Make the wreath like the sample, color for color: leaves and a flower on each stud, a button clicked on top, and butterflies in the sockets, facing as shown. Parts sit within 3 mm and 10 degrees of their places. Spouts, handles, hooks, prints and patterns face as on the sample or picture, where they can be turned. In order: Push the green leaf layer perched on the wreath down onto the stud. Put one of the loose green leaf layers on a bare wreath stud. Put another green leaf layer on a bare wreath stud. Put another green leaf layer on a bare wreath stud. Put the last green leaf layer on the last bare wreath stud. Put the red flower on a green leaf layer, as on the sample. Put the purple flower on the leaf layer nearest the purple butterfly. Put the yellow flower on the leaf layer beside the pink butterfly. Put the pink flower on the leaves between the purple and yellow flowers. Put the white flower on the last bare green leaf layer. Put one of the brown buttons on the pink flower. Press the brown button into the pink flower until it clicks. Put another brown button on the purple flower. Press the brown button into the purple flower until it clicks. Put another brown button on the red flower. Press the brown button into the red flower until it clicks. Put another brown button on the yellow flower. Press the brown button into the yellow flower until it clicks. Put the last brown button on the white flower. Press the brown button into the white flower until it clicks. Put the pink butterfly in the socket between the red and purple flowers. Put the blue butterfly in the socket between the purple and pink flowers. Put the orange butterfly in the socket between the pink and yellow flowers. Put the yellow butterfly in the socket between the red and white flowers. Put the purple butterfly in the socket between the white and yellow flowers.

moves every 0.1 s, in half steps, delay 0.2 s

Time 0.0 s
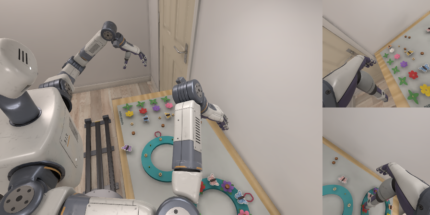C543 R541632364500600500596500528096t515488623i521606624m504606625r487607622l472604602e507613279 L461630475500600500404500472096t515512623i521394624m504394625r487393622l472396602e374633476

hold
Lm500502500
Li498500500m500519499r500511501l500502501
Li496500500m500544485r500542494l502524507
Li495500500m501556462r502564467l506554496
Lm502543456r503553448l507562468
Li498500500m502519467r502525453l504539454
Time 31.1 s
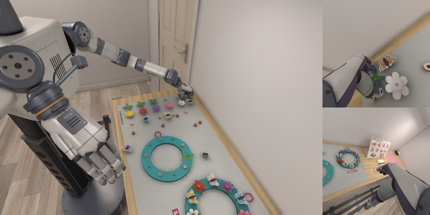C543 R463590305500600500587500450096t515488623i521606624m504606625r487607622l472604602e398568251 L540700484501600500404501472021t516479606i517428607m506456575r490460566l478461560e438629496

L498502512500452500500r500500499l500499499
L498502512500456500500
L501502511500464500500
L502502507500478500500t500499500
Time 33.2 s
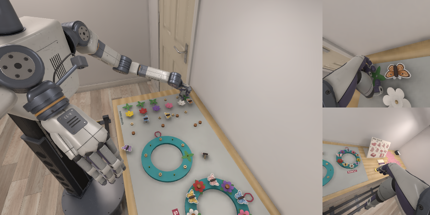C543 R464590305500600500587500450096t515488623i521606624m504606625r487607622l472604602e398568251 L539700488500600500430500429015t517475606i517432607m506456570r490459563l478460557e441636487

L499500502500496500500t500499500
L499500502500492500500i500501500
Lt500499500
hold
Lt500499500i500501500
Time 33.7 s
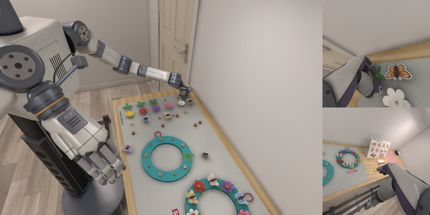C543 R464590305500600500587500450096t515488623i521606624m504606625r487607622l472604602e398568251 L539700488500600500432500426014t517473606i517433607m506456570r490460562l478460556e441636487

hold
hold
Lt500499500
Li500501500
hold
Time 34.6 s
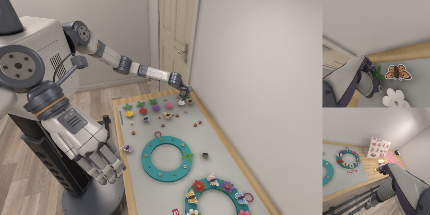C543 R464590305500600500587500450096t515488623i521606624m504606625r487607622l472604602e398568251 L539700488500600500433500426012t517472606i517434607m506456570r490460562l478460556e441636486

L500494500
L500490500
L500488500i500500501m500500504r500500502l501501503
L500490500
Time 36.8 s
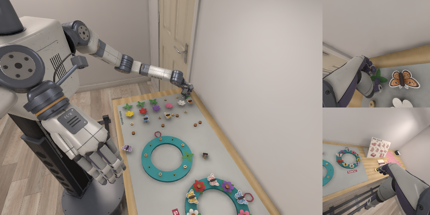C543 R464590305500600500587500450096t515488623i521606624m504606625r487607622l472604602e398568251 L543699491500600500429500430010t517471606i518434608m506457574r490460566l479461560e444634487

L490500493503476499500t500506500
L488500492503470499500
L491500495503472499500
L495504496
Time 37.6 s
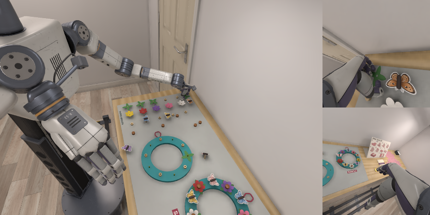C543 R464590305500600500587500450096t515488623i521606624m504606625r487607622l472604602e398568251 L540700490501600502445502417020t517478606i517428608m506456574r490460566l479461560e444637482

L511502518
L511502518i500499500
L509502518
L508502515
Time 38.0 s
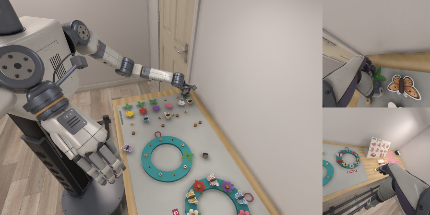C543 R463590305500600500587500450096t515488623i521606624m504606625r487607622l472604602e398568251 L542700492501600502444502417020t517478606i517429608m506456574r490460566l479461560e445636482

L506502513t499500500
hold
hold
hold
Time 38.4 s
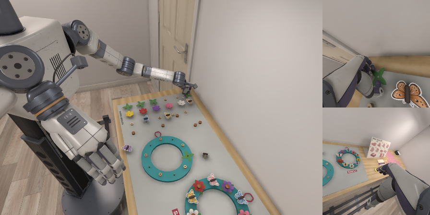C543 R463590305500600500587500450096t515488623i521606624m504606625r487607622l472604602e398568251 L543700495501600502444502417021t517478606i517428608m506456574r490460566l479461560e447636482

L501498503i500505500
L501496503500502500500
L504494501500518500500
L506496500501534498500t501498500i500501500
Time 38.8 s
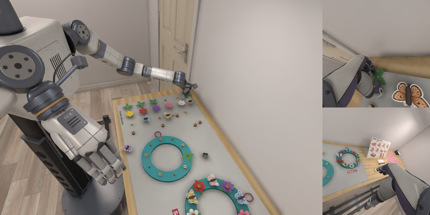C543 R464590305500600500587500450096t515488623i521606624m504606625r487607622l472604602e398568251 L543700496501600502444502417020t516478606i517430608m506456574r490460566l479461560e447635482

L509498499501546498500t501497500i500501499m500500498r500500498l500499498
L508500501501544498500t501495500i500502500m500500501r499500500l500499500
L508500501501530498500t500495500m500500501
L504504501t500499500i500501500r500500501l500500501
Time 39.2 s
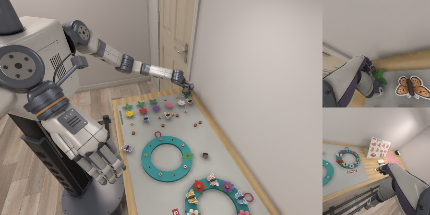C543 R464590305500600500587500450096t515488623i521606624m504606625r487607622l472604602e398568251 L545699496502600502427503432016t517476606i517433607m506456573r490460565l479461559e444634486

Lt500499499i500502499m500500498r500500499l500500499
Lt500501500i500501500m500499500r501500500l500501500
Lt500499500i500502500m500500498r500500499l501500499
Li500501500m500500501r500500501l501500501
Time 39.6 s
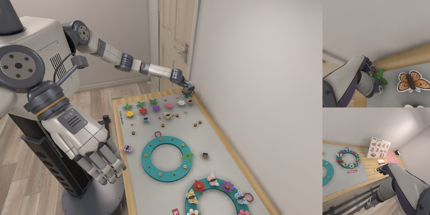C543 R464590305500600500587500450096t515488623i521606624m504606625r487607622l472604602e398568251 L545700496503600502421503439012t517473606i517434607m506457573r490460565l478460559e443633489

Lt500498499i500502499m500500499r500500499l501500499
Lt501499500i500499500m500500502r500500501l500500501
L502502501
Lt500500501i500499501
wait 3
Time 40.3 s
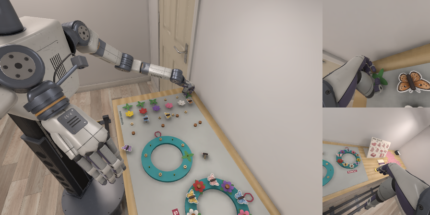C543 R464590305500600500587500450096t515488623i521606624m504606625r487607622l472604602e398568251 L546700496503600502421504439011t517471606i518434608m506457574r490460566l479461560e444633488

L499502504500492500500
L498502508500484500500
L496502513500476500500
L494502517502470501500e512502489
L494502517502470501500
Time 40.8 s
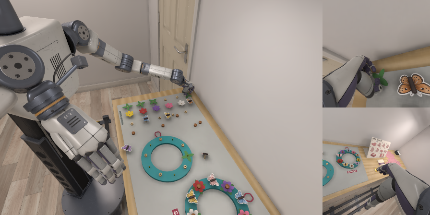C543 R464590305500600500587500450096t515488623i521606624m504606625r487607622l472604602e398568251 L545700497503600502425503434011t517471606i518434608m506457574r490460566l479461560e444633488

L496502513500474500500
L498502508500484500500
hold
L499500502500498500500
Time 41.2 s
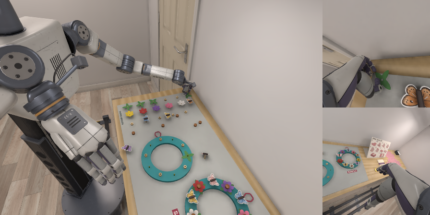C543 R464590305500600500587500450096t515488623i521606624m504606625r487607622l472604602e398568251 L544700500503600503439504421011t517471606i518434608m506457574r490460566l479461560e446634485

hold
hold
Lt500502501i500499500
L500496500t499511501i499491499
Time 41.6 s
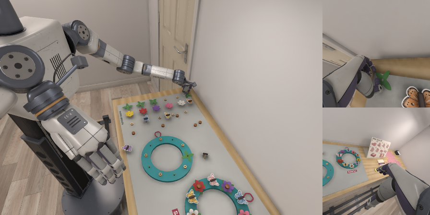C543 R464590305500600500587500450096t515488623i521606624m504606625r487607622l472604602e398568251 L544700500502600503441503420011t517471606i518434608m506457574r490460566l479461560e446634485

L501492498499504502500t499512501
L501492490496522505500t499510501
L502494482493544508500t500502499
L500498475490556511500t500499499
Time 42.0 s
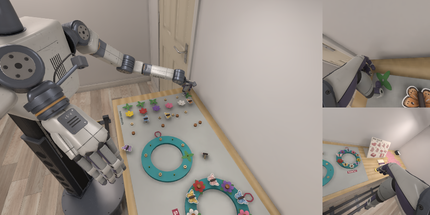C543 R464590305500600500587500450096t515488623i521606624m504606625r487607622l472604602e398568251 L544699500502600502440503420022t517480607i517428607m506457575r490460566l479461560e446634485

L500500475490556511500t500498499
L501506484494536506500
L500510494497516503500
L501510498
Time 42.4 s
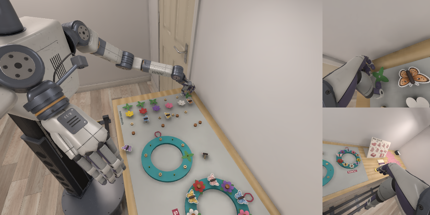C543 R463590305500600500587500450096t515488623i521606624m504606625r487607622l472604602e398568251 L544698495494600497415494447025t516481606i517425607m506457575r490460566l479461560e445631490

L500506500
L500504500
hold
hold
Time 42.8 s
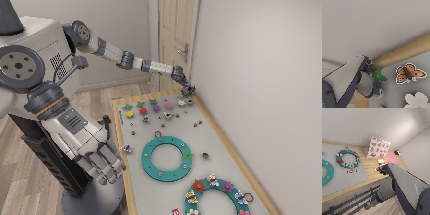C543 R464590305500600500587500450096t515488623i521606624m504606625r487607622l472604602e398568251 L544700494493600497414493450025t516481606i517425607m506457575r490460566l479461560e445630490

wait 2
L503502499
hold
Lt501500500
Lt501499500
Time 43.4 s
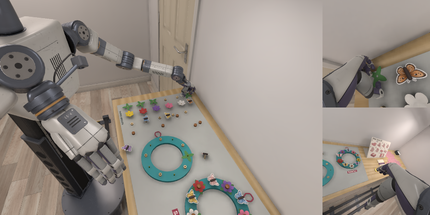C543 R464590305500600500587500450096t515488623i521606624m504606625r487607622l472604602e398568251 L544700494494600497414493450025t516481606i517425607m506457575r490460566l479461560e445631490

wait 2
L503500503
L507500504
L511500506
L511500506
L511500506
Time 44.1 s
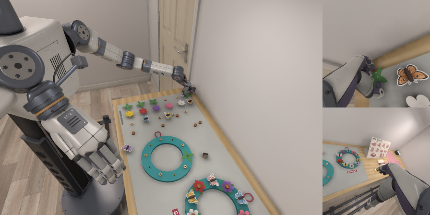C543 R464590305500600500587500450096t515488623i521606624m504606625r487607622l472604602e398568251 L545700495494600496414493450024t517481606i517425607m506457575r490460566l479461560e446630490

L509500505
Lt499500500
hold
Lt500501500
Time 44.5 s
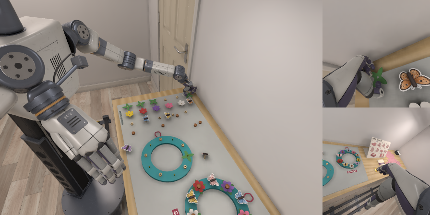C543 R464590305500600500587500450096t515488623i521606624m504606625r487607622l472604602e398568251 L547700496493600496414493450024t517481606i517425607m506457575r490460566l479461560e448630488

Lt500501500
L502500501t500501500
Lt499500500
hold
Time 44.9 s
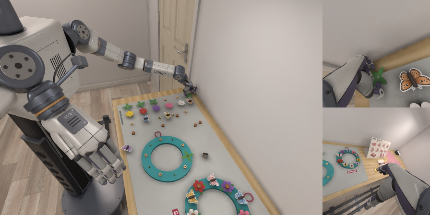C543 R464590305500600500587500450096t515488623i521606624m504606625r487607622l472604602e398568251 L547700496493600496414493450025t517481606i517425607m506457575r490460566l479461560e448630488

L498498499501508496500t500495500i500505500
L495494496503526490500
L490492493504536489500t501496500
L490494493503532490500i500503500
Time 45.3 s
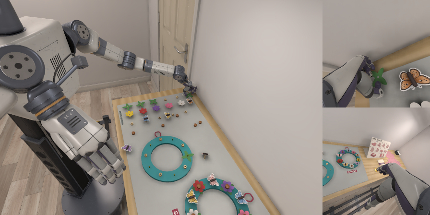C543 R464590305500600500587500450096t515488623i521606624m504606625r487607622l472604602e398568251 L547700496495600497412494453022t516479606i517428607m506457575r490460566l479461560e448630489

L491498495502520494500
L497502497501510496500i500500501
Lt500499500i500502500m500500498r500500499l500500499
L500504500t500501500i500501500m500500499r499500500l500501500
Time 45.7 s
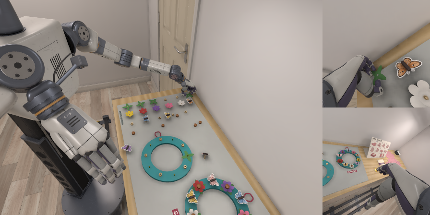C543 R463589305500600500587500450096t515488623i521606624m504606625r487607622l472604602e398568251 L545699495500600500405500470017t517476606i517431607m506457575r490460566l479461560e443629494

L500504500t500498499i500503499m500500498r500500498l500500499
Lt500498500i500499500m500500501r500500501l501500500
Lt500498500i500499500
Lr500500501l500500501
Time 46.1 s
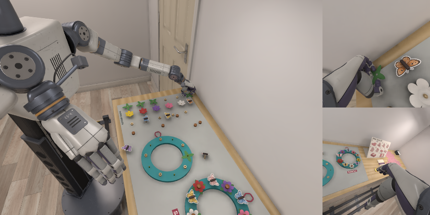C543 R464590305500600500587500450096t515488623i521606624m504606625r487607622l472604602e398568251 L546700495501600500404501471016t517476606i517432607m506457573r490460565l478461559e442629494

hold
hold
L500500500499504502500
L500500500499508502500t500499500i500502500m500500499r500500498l501500498
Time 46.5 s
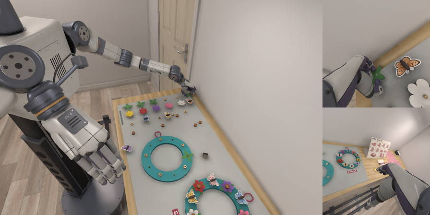C543 R464590305500600500587500450096t515488623i521606624m504606625r487607622l472604602e398568251 L546700494501600500404501471015t517474606i517432607m506457574r490460566l478461560e442629494

L501500503t501500500i500500501m500499500r499500500l501500500
L502502501t500498500i500501500m500500499r500500499l500500499
L504502501t500501500m500500501r500500501l500500501
Lt500499500i500502499m500500499r500500499l500500499
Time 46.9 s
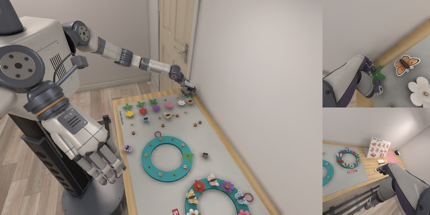C543 R464590305500600500587500450096t515488623i521606624m504606625r487607622l472604602e398568251 L546700495500600500403500474014t517474606i517432608m506456574r490460565l479461559e443628494

L502500501m500500498r500500498
Lm500500497l500500498
Lt500499500i500501500r500499498
Li500500501m500500502r500500502l500500502
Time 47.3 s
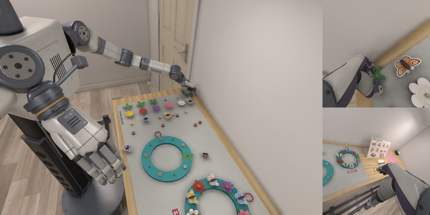C543 R464590305500600500587500450096t515488623i521606624m504606625r487607622l472604602e398568251 L546700495500600500403500474013t517473606i517434607m506456572r490460564l479461558e443628494

Lm500500503r500500502l501500502
hold
L502500501t500501500r500500501
hold
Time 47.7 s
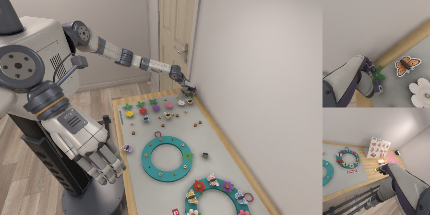C543 R464590305500600500587500450096t515488623i521606624m504606625r487607622l472604602e398568251 L546700495500600500403500474012t517472606i517434608m506457573r490460565l479461559e443628494

hold
hold
L502500501t500502500i500497499
L504500501499500502500
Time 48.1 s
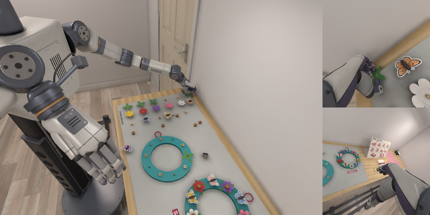C543 R464590305500600500587500450096t515488623i521606624m504606625r487607622l472604602e398568251 L547700495500600500403500474013t517473606i517434608m506457574r490460566l479461560e443628494

L504502501498500506500i500498500
L504502501497500510500
L502502501498500512500
L502502501498500512500
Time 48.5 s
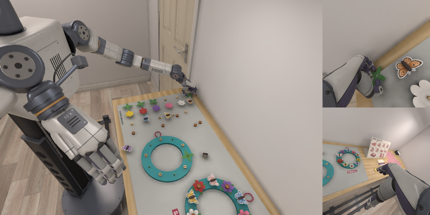C543 R464590305500600500587500450096t515488623i521606624m504606625r487607622l472604602e398568251 L547700495498600499403498474016t517475606i517431608m506456574r490460566l479461560e445628493

L500502500
hold
hold
Li500501499
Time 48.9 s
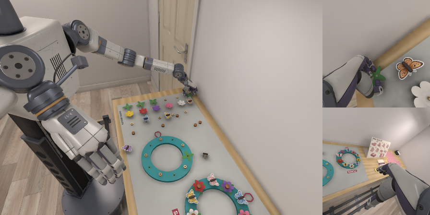C543 R464590305500600500587500450096t515488623i521606624m504606625r487607622l472604602e398568251 L547700495492600498404491475016t517475606i517431608m506456574r490460566l479461560e448627492

Lt500499500i500502499m500500499r500500499l500500499
Lm500500498r500500498l500500498
Li500501500
Lt500499500m500500498r500500498
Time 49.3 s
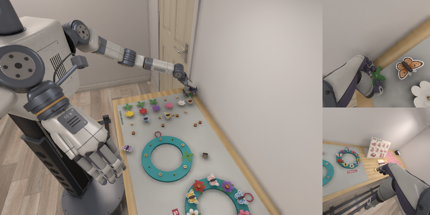C543 R464590305500600500587500450096t515488623i521606624m504606625r487607622l472604602e398568251 L547700495492600498404491475015t517475606i517432607m506456574r490460566l479461559e448627492

hold
Lt500498501i500502501m500500502r500500502l500500502
Lt500499500i500501500m500500502r500500502l500500501
Lm500500501r500500501
Lt500499499i500501499m500500499r500500499l500500499
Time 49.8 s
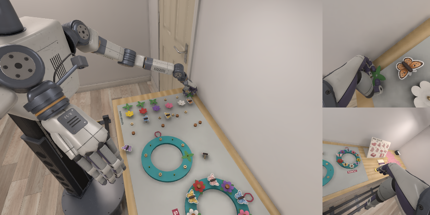C543 R464590305500600500587500450096t515488623i521606624m504606625r487607622l472604602e398568251 L547700495492600498404491475013t517473606i517433607m506456572r490460564l479461558e448627492

L500500500i500501500m500500498r500499498
L498500499t500499500l501500498
hold
hold
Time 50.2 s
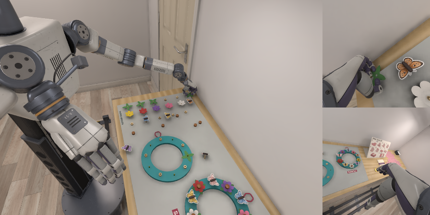C543 R464590305500600500587500450096t515488623i521606624m504606625r487607622l472604602e398568251 L547700495492600498404491475012t517472606i517434607m506457572r490460564l478461558e448627492

Li500501500
hold
Lt500499500
hold
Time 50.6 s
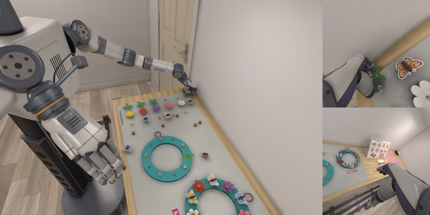C543 R464590305500600500587500450096t515488623i521606624m504606625r487607622l472604602e398568251 L547700495492600498404491475012t517472606i517434607m506457571r490459563l479461557e448627492

hold
L500496500
L498492499
L490486499i500501500
L482484496
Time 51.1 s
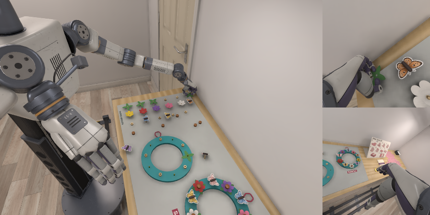C543 R464590305500600500587500450096t515488623i521606624m504606625r487607622l472604602e398568251 L547700495492600498404491475011t517472606i517434608m506457571r490459563l479461557e448627492

L487488496t500499500
hold
L500498500
L500500500
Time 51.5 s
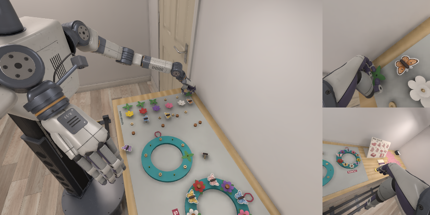C543 R463590305500600500587500450096t515488623i521606624m504606625r487607622l472604602e398568251 L544697494492600498404492475011t517472607i517435608m506457571r490459563l479461557e445626495

Li500502499
R500496500 L500496500e501490503
R500482500e500482500 L500482500e501478503
R500464500e500466500 L500464500e501462503
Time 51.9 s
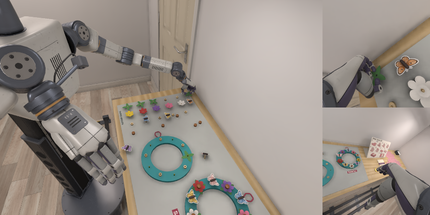C543 R464590305500600500587500450096t515488623i521606624m504606625r487607622l472604602e398568251 L544697494492600498404491475011t517472607i517435608m506457571r490459563l479461557e445626495

R500450500e502454501 L501450498e499454502
R500444500e502450501 L500446500e499450504
R500448500e502452501 L500448500e499452502
R500458500e498454499 L498458499e501456498
